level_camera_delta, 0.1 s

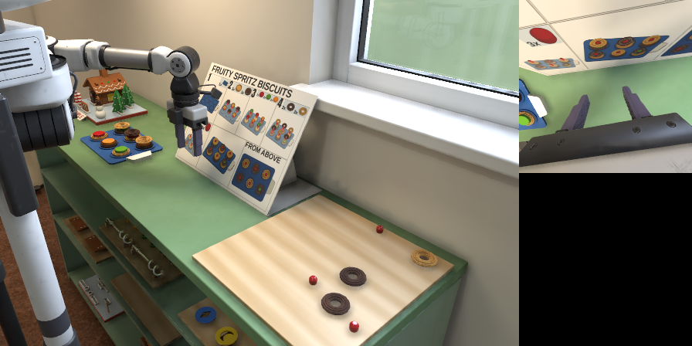R -183 464 1033, -1 100 1, 71 1 -70, 60. Camera 560, 0 46 89, 100 0 0

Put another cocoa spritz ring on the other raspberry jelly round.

R537500458500507499500
